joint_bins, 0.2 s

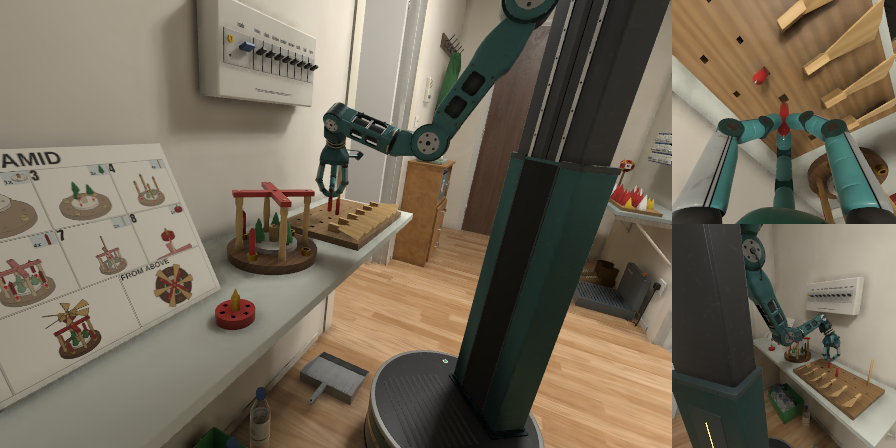R joints 33 19 86 -37 -89 -115, 407 -292 867, 0 0 -100, 22 98 0, 7, tips 0 -12 151, 10 6 151, -11 6 150. Torso joints 738. Base. Camera 605 722 1112, -20 -92 -32, -98 18 9

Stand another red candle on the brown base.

117 131 152 129 110 109 35 128 128 128 128 128 128 128 128 128 128 128 128 128
